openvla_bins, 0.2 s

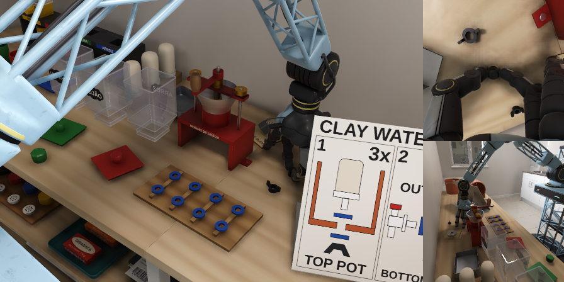R 197 65 1107, -4 79 61, -24 -60 76, 20, tips 0 -23 175, 30 101 175, 0 20 178, -30 95 176. Camera 728, 2 -80 -59

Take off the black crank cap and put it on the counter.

128 123 124 128 128 128 62 128 120 128 128 137 121 128 136 128 128 140 121
